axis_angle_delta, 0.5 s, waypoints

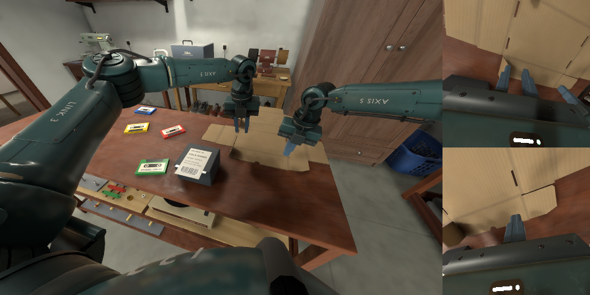R 543 -85 59, 7 8 -99, -12 -99 -9, 0. L 575 88 101, 9 -7 -99, 10 -99 8, 24. Base. Head 17 41. Camera 110 25 414, 72 22 -66, 29 -96 0

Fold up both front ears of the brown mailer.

right position: -6.0 -2.0 1.2; rotation: -0.53 -0.55 0.65 11.2
left position: 6.2 -3.2 -4.8; rotation: 0.57 -0.57 -0.58 10.4; gripper: 8.7
base: 0.0 0.0 0.0
